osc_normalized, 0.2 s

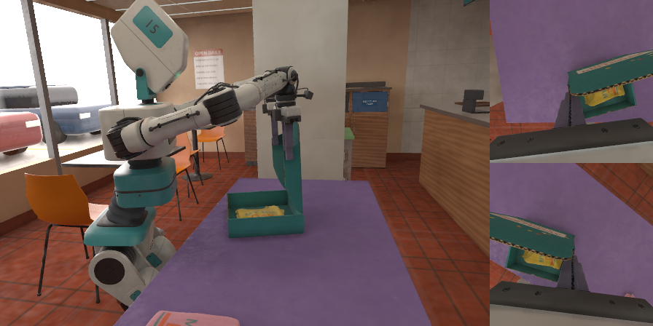R 541 -137 283, 4 0 -100, 16 -99 1, 2. L 543 141 283, 4 0 -100, -17 -99 -1, 2. Base. Camera 321 -1222 529, 6 97 -23, 100 -8 -4

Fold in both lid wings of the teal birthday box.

[-0.006, 0.043, 0.000, 0.009, 0.001, -0.224, 0.95, -0.002, -0.036, 0.000, 0.005, 0.000, 0.221, 0.95, 0.000, 0.000, 0.000]
